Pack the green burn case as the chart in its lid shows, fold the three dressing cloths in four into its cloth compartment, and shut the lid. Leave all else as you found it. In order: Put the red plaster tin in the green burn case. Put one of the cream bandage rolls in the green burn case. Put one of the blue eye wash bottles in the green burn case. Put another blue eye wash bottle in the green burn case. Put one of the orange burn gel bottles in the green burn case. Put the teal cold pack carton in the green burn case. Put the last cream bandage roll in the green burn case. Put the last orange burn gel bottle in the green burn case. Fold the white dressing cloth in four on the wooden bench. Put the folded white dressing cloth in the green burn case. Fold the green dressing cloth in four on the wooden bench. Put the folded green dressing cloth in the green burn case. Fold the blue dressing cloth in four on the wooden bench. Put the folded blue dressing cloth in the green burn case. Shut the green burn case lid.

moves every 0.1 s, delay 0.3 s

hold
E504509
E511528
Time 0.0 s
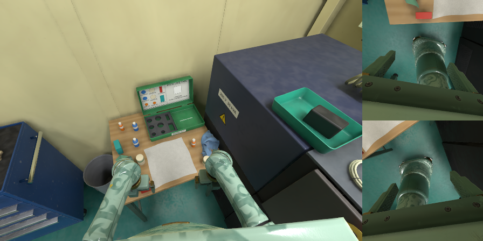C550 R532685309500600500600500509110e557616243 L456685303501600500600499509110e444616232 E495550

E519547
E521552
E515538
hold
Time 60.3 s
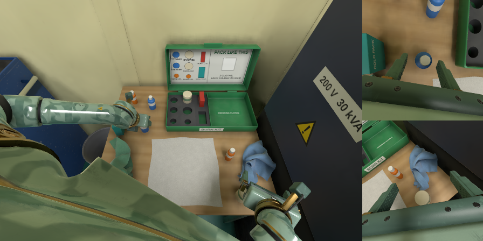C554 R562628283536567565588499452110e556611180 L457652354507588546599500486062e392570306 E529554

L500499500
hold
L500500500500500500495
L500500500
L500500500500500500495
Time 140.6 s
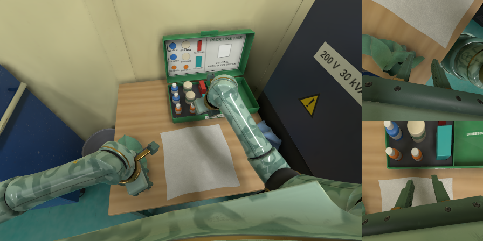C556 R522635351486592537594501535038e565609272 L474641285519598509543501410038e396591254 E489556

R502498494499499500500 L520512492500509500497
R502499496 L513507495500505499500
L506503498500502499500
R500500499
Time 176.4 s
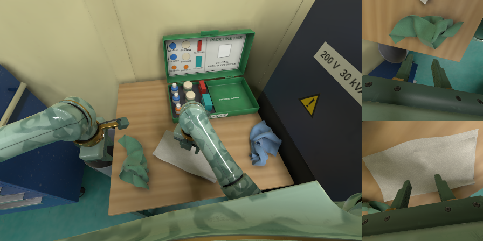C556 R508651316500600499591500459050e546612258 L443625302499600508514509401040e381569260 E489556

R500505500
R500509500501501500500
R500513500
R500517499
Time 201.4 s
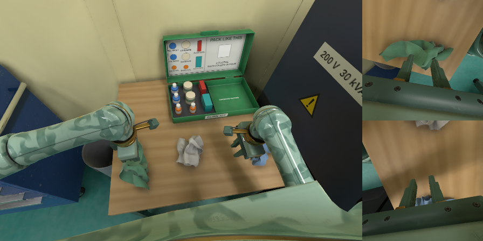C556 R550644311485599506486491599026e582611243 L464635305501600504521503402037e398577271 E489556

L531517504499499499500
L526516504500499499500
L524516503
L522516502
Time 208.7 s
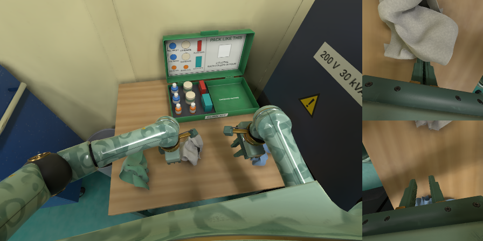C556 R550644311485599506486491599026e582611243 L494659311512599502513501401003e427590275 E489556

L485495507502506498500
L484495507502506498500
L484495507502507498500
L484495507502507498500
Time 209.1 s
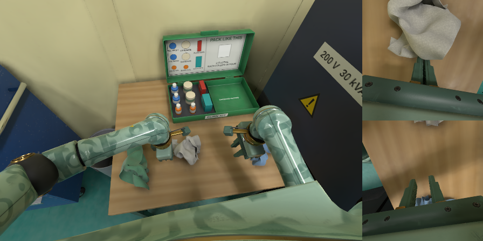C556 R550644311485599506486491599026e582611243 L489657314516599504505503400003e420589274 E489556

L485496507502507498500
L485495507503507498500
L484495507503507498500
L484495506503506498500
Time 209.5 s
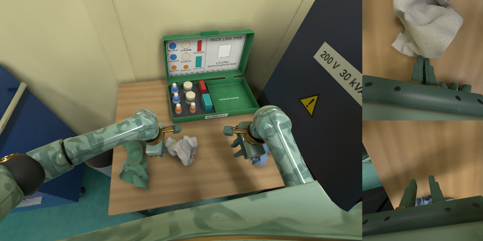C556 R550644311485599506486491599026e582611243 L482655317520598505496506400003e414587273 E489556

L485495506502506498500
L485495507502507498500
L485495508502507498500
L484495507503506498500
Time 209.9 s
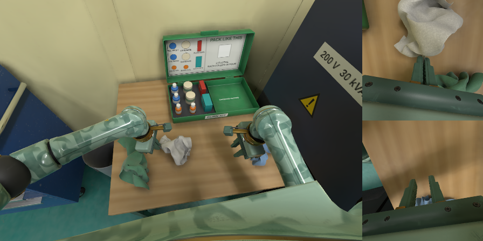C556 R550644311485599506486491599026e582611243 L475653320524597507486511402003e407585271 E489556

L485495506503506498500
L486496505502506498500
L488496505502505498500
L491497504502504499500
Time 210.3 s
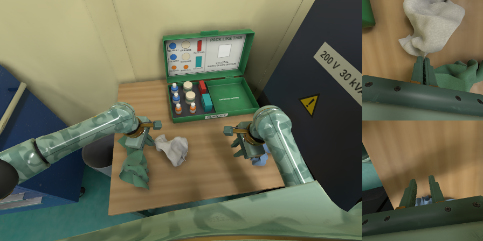C556 R550644311485599506486491599026e582611243 L469651323527596508478514404003e403584270 E489556

L495498502
L498499501500501500500
hold
L500500500
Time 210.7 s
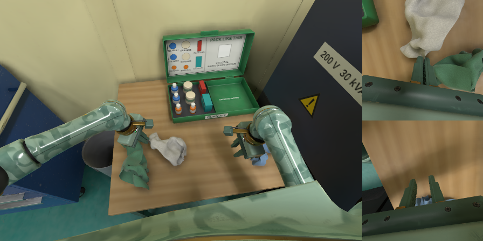C556 R550644311485599506486491599026e582611243 L465650325530595509471518406003e400582269 E489556

hold
R499500499
R496500499
R492501499500499500503
R486501499
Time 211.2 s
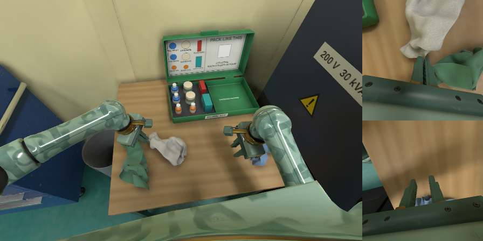C556 R550644311485599506486491599026e582611243 L465650325530595508471517406003e399582269 E489556

R480502499499498500500
R474503498498497500500e482505507
R470504498498497499500e479505507
R468504498499497499500e479504507
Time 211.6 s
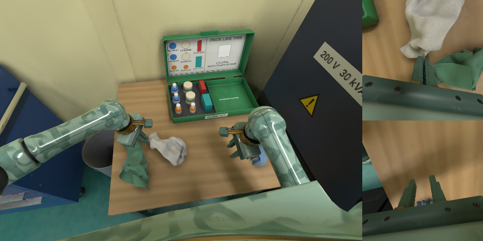C556 R545645311485599506485492599029e580611244 L465650325529595508471517406003e399582269 E489556

R468504497499496500504e480503507
R469504497498496500500
R468504497498497500500
R468503498499497500500
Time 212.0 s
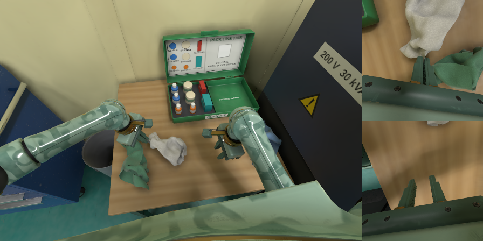C556 R533647310486599503480494598029e572613247 L465650325530595508471517406003e400582269 E489556

R468504497499496500503
R469504498499496500500
R469503498498497500500
R472503498498497500500
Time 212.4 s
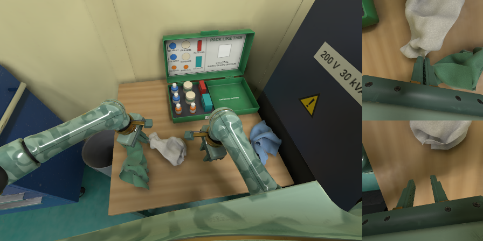C556 R518649309486599499475497597036e562614251 L465649325529595508471517406003e400582269 E489556

R476502498499497500500
R483502498
R489501499500499500500
R495500499
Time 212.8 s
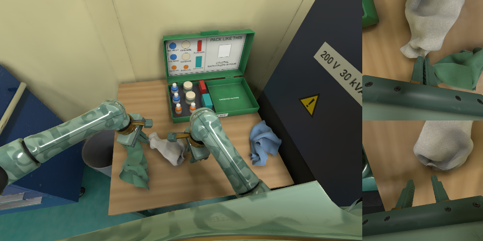C556 R508650308487599496471500596036e556613254 L465649325530595508471517406003e400582269 E489556

hold
hold
R504499500500501501500 L501497499500500499500
R508498501 L503493499501499498500
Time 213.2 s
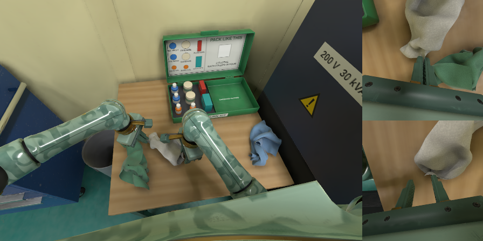C556 R504651308487599496469500595036e553613255 L465649325530595508471517406003e400582269 E489556

R515497501499502502500 L505487498501498496500
R521497502499502504500e511501493 L507482497501496495500
R527496503499503505500 L509477497501495494500
R530495503499503505500 L510474496501495493500
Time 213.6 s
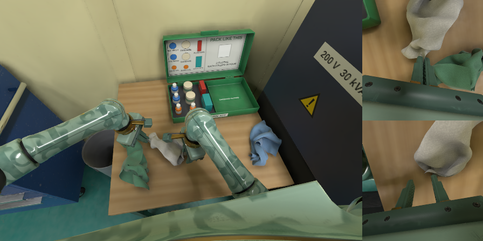C556 R506650308486599496470500595036e554613255 L465648325531595509472519406003e399582268 E489556

R531495503498504505500 L511473496501495492500
R529497503498504506500 L511473496501495492500
R526498505498504506500 L511473496501494492500
R524500506498504507500 L511472496501494492500
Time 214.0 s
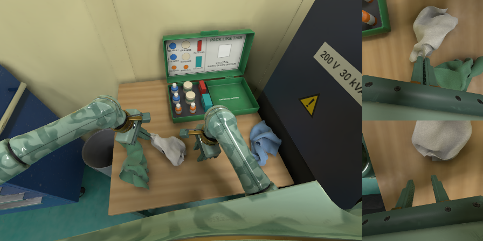C556 R517648310479598495474499597036e561614252 L469638323539591513481522404003e395580267 E489556

R521502506498504508500e512499495 L510472497501495492500
R518504506498505509500 L509472497501496492500
R515504505499504507500 L508471498502497492500
R512503504499503506500 L507471498502498493500
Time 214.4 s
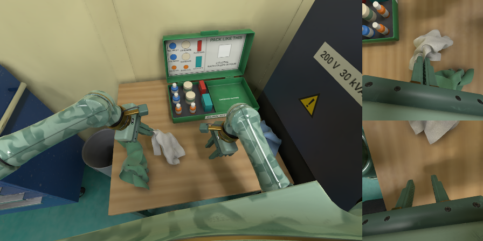C556 R528648312469595494480500598036e569613250 L473627322547586518492525404003e392579265 E489556

R508502503499502504500 L507471498502498493500
L507471499502498492500
R501500500 L507471499503499492500
L506471499503499492500
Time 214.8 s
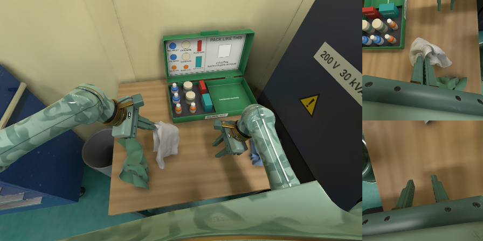C556 R534649314459591494486500599036e572613249 L477615321555580523499528404003e389576264 E489556

L506471498502499492500
L506471498502499493500
L506471498503498493500
R500499500 L506471499503498492500e498499498
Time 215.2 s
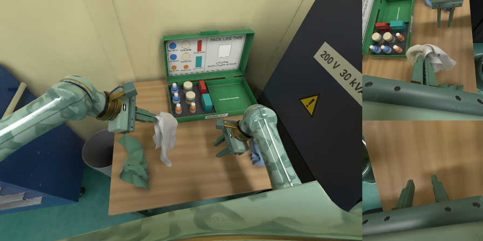C556 R534650314459591494486500599036e573613249 L479603320563573527504531405003e387574263 E489556

L506474499502499493500e499500499
L505477499502499494500
L504483499501499496500
L502490499501500497500
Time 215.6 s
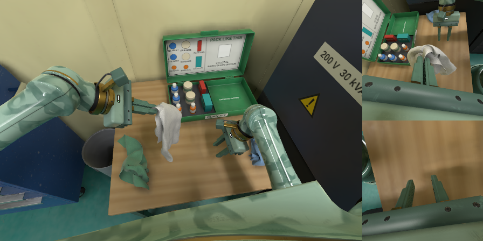C556 R534650314459591494486500599036e573613249 L482591320570565531510533406003e385573263 E489556

L501495499
hold
L500499500
hold
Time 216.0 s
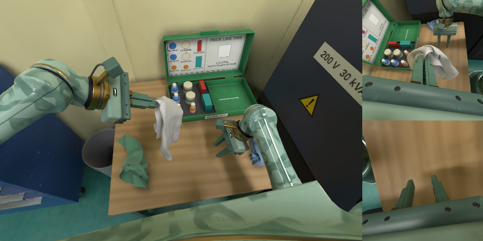C556 R534650314459591494486500599036e573613249 L483585320573560532512534407003e385572263 E489556

L500500500500499500500
hold
hold
hold
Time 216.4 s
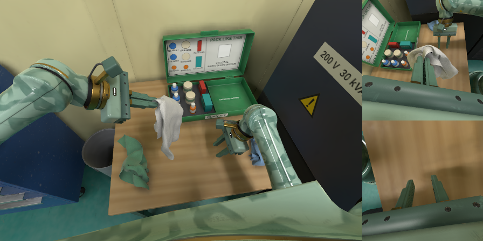C556 R534650314459591494486500599036e573613249 L483585320573560532513534407003e385572263 E489556

hold
hold
hold
hold
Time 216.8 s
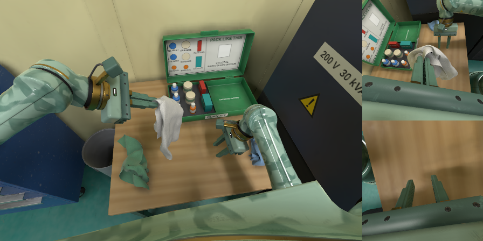C556 R534650314459591494486500599036e573613249 L483585320573560533513534407003e385572263 E489556

hold
hold
hold
hold
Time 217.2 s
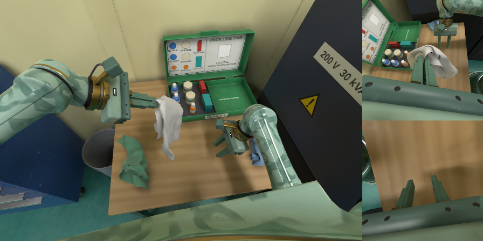C556 R534650314459591494486500599036e573613249 L483585320573560533513534407003e385572263 E489556

hold
R500500500500500501505
R498498500500500502500
R496496499500500504510
R492493500499500506500
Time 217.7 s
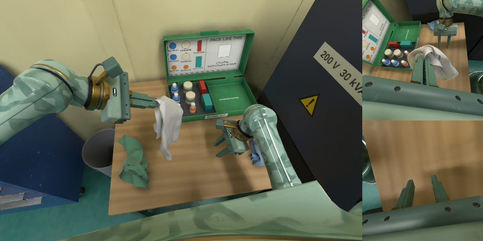C556 R534650314459591494486500599036e573613249 L483585320573560533513534407003e385572263 E489556

R489490500499500509504
R486487500498500512500e496501501
R484485499498500514505
R483485500498500514500
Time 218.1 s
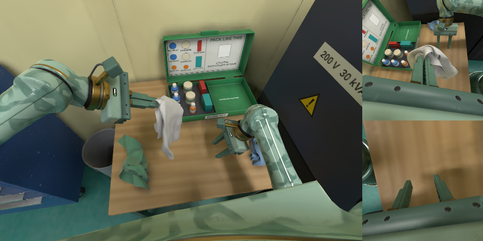C556 R532648314454588494486500599046e573613249 L483585320573560533513534407003e385572263 E489556

R484484500498500514505
R484484500498500515500
R484484499498500515500
R485486499498500513500e492501500
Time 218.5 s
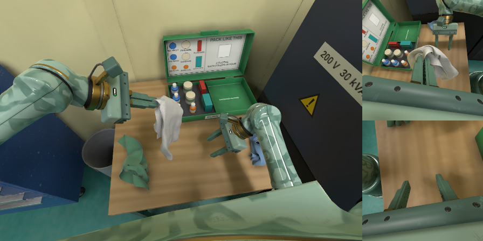C556 R526642314438578491486500599055e572613249 L483585320573560533513534407003e385572263 E489556

R487487500499500511500
R491491500499500508500
R495494500499500505500
R498497499500500503500
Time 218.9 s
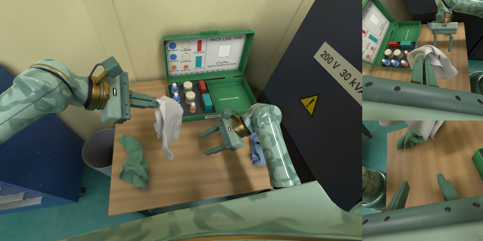C556 R519636314424564490487500599060e570613250 L483585320573560533513534407003e385572263 E489556

hold
hold
hold
R501499501 L501500501500499500500
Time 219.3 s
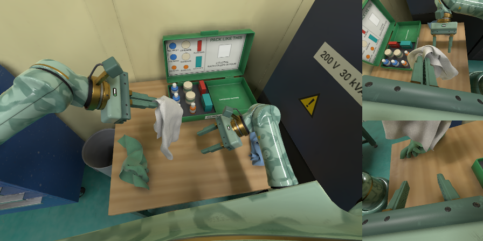C556 R517633314419557489487500599060e569613249 L483585320573560533513534407003e385572263 E489556

R502498501 L501500502500497500500
R505498502500501499500 L500501503500495500500
R508497502500502498500 L500502504500492500500
R510496503500503498500 L501503506500490500500
R511496504 L501503507500488500500
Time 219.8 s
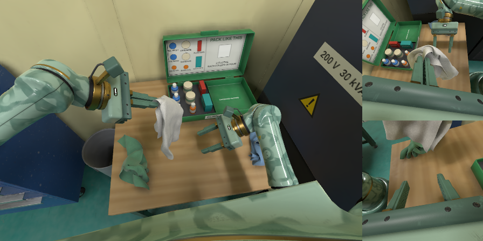C556 R517633315419557489487500599060e569613250 L483585320572560534515534407003e385572263 E489556

R512496504500502499500 L501503508500488500500
R512496504500503498500 L501504507501488500500
R511496504500503498500e504499501 L500504507501488500500
R510496504500503498497 L500503507500487500500
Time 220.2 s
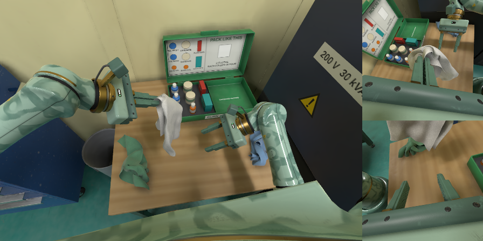C556 R521632316420559492490500599060e572613250 L483586323567560543527534410003e387574263 E489556

R507495505500503498500 L500503507500488500500
R506496505500504498500 L500504507500488500500
R504496505500504499500 L500503507500488500500
R501497505500504499500 L500503507500488500500
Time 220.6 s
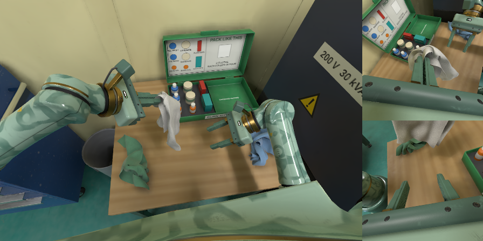C556 R526630318421561495494500600057e575612251 L484588326558560555544534417003e392579264 E489556

R500496505500505499500 L500504507500488500500
R500496505500505499497 L500504507500487500500
R500497505500505499500 L500503506501487500500
R500497505500505499500 L500504506501488500500
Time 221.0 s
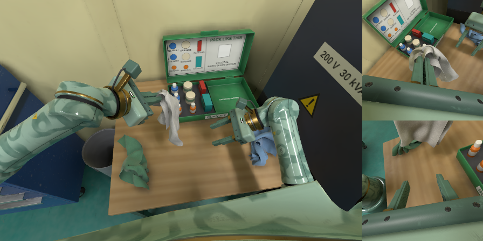C556 R527629320422563499499500600057e575612251 L484589329549560563556534424003e395581266 E489556

R500496505500505498500 L500504506500488501500
R500496505500504498497 L500503506500488501500
R500497506500504499500 L500503506500488500500
R500497506500505499500e493501500 L499504506500488500500
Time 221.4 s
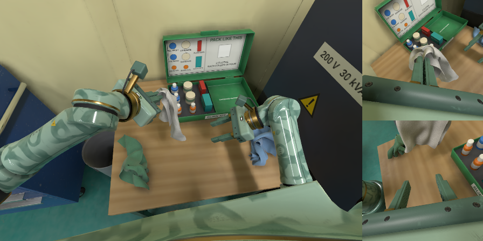C556 R527627322423564505507500600054e574612251 L483591332537560571569534436003e401586267 E489556

R500496505500505499500e492501500 L499504506500488500500
R500496505500505499500e495501500 L499504506500488500500
R500497505500504499500e497501501 L500503505500489500500
R500497504500503499500 L500502504500490500500
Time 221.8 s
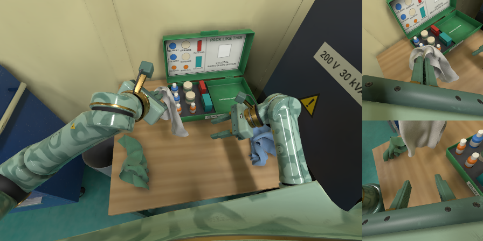C556 R527626325425566510513500599051e573612251 L483593335524560576578534448003e409590268 E489556

R500498502500503499500 L500501502500493500500
R500499501 L500501501500496500500
R499499500 L500500501500498500500
L500500500
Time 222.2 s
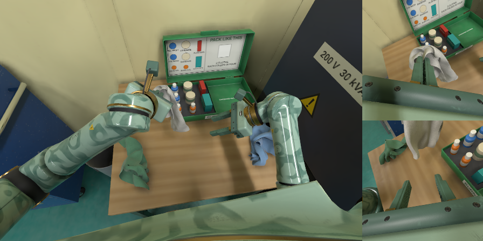C556 R527625327427567514519500598051e571613251 L483594337512561579586534461003e417593269 E489556

hold
hold
hold
hold
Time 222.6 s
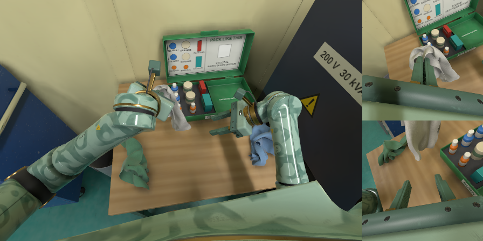C556 R527624327427567515521500598051e571613251 L483594337508561579587534465003e419594269 E489556

hold
hold
hold
hold
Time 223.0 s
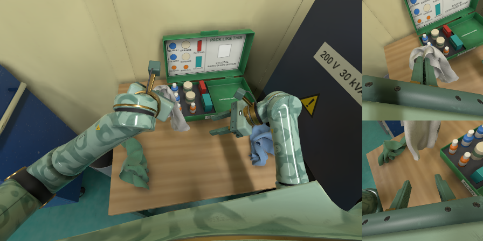C556 R527624327427567515521500598051e571613251 L483595337509561579587534464003e419594269 E489556

hold
hold
hold
hold
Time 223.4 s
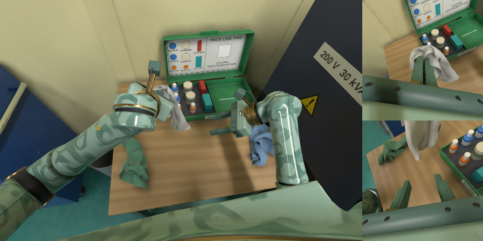C556 R527624327427567515521500598051e571613251 L483595337509561579587534464003e419594269 E489556

R497500500500499500500
R493500501500498501500
R488500501500496502500
R483501501501494502500
R478501502501493503500e488500510
R475502502501492503500e485500511
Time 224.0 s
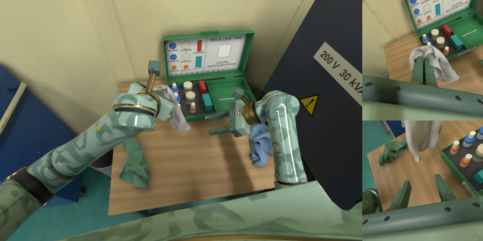C556 R525625328427566514519500598051e570613252 L483594337509561579587534464003e419594269 E489556

R476503502500493503500e485500510
R478504501500495502500
R481506501500497502500
R484509501501498501500
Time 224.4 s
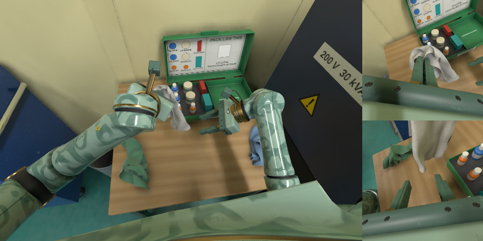C556 R516626328423563506508500600051e566613256 L483595337509561579587534464003e419594269 E489556

R485510500
R486510500500500500500
R488509500
R490507500
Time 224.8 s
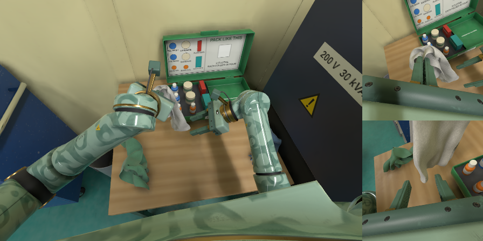C556 R508629329421562503504500600051e561613258 L483595337509561579587534464003e419594269 E489556

R493505500
R495503500e492500499
hold
hold
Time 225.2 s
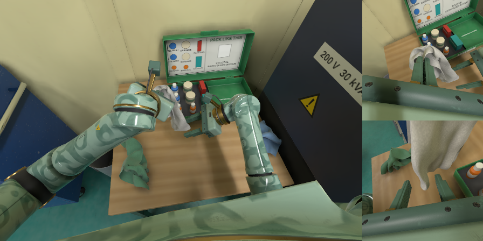C556 R503633329421561503504500600051e556613257 L483595337509561579587534464003e419594269 E489556

hold
R500500500500500500497
hold
R500500500500500500497
hold
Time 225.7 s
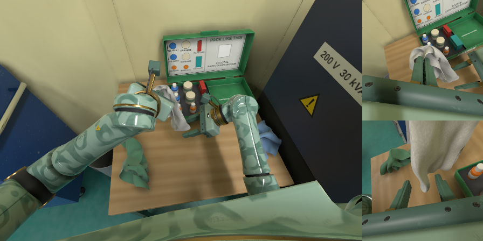C556 R503633329421562503504500600051e554613257 L483594337509561579587534464003e419594269 E489556

R500499499500500500497
hold
R500500500500500500497
hold
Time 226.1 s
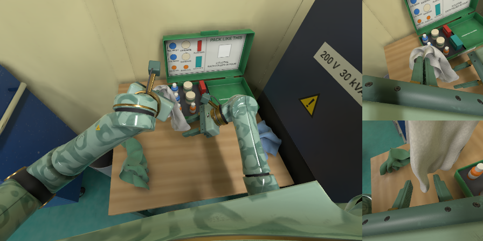C556 R503633329421562503504500600045e554613257 L483594337509561579587534464003e419594269 E489556

R500500500500500500497
hold
R500499499500500500497
hold
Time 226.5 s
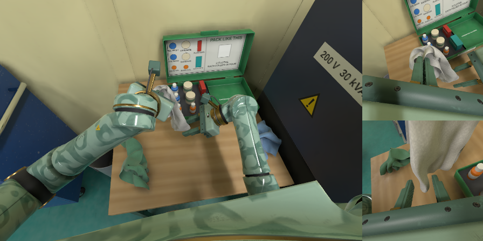C556 R502633329421562503504500600036e554613257 L483594337509561579587534464003e419594269 E489556

R500500500500500500497
R500500500
R500499500500500500497
hold
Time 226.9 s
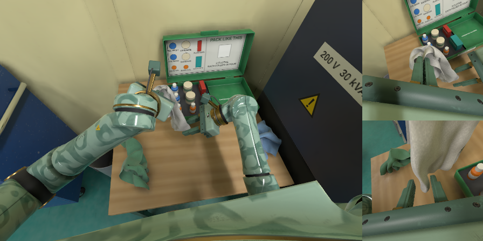C556 R502633329421562503504500600033e554613257 L483594337509561579587534464003e419594269 E489556

R500500500500500500497
hold
R500500499500500500497
R500499499
